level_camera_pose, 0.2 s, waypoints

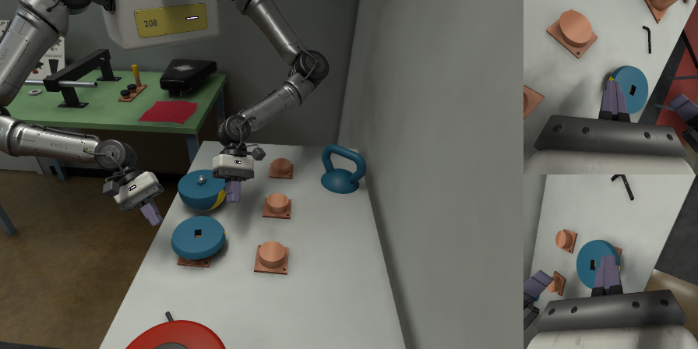R -249 533 552, 53 68 -51, -85 37 -38, 0. L -74 533 630, 0 68 -73, -86 -37 -35, 0. Base. Camera 653, 0 59 81, 100 0 0
R438633388553568449415537462000 L481633407500568427414463465000 B500500500

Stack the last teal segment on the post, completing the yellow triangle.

R438639383553568449416537462000 L482639403501568427414463465000
